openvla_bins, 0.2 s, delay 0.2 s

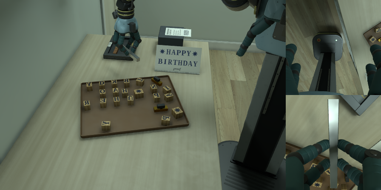R -61 -176 1090, -1 80 61, 83 -33 45, 8, tips 19 -12 130, 19 13 130, -19 12 130, -19 -12 130. L 283 -88 609, 0 79 62, -88 -29 37, 112, tips 19 66 131, 19 -66 131, -19 -66 131, -19 66 131. Base. Camera 629, 1 -79 -61

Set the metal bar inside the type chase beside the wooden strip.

125 108 168 126 163 157 0 128 128 128 128 128 128 128 128 128 128 128 128 128 128 128 128 128 128 255 128 128 128 128 128 128 128 128 128 128 128 128 128 128 128
